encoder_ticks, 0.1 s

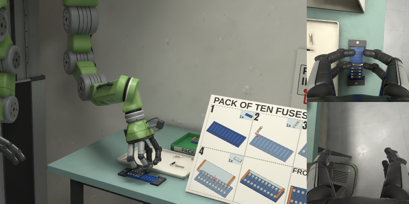R joints 58 -40 37 123 89 -139 94, 321 -320 56, 53 20 -82, 15 -98 -13, 126, tips 18 -74 147, 18 74 147, -18 74 147, -18 -74 147. L joints -22 -7 62 54 24 -103 156, 588 26 37, 41 -1 -91, 19 -98 10, 14, tips 18 17 129, 18 -13 128, -18 -20 131, -18 20 131. Torso joints 653. Base. Camera 1387 -953 590, -61 75 -26, 77 64 4
2711,1593,2470,3450,3064,465,3115,126,18,-74,147,18,74,147,-18,74,147,-18,-74,147,1792,1963,2754,2661,2322,872,3824,14,18,17,129,18,-13,128,-18,-20,131,-18,20,131,653,0,0,2048

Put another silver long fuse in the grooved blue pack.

2711,1593,2470,3450,3064,465,3115,126,18,-74,147,18,74,147,-18,74,147,-18,-74,147,1794,1964,2748,2661,2321,880,3814,14,18,17,129,18,-13,129,-18,-14,129,-18,14,129,653,0,0,2048
